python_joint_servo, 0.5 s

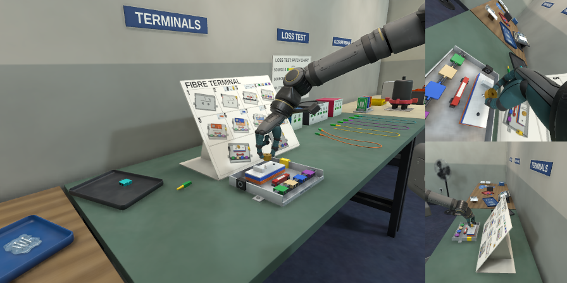R joints 98 78 62 79 -30 52 -81, 381 -350 72, 0 -1 -100, 84 54 0, 12, tips 13 23 105, 13 58 105, 5 38 54. Torso joints 576. Base. Camera 410 302 292, 18 -95 -27, -98 -17 -5
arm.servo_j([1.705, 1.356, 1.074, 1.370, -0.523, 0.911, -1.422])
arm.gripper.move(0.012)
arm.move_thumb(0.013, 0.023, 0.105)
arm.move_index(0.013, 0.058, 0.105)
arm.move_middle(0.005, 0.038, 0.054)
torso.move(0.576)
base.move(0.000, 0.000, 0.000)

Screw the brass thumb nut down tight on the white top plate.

arm.servo_j([1.688, 1.373, 1.066, 1.361, -0.527, 0.912, -1.434])
arm.gripper.move(0.000)
arm.move_thumb(0.013, 0.028, 0.103)
arm.move_index(0.013, 0.054, 0.104)
arm.move_middle(0.005, 0.037, 0.056)
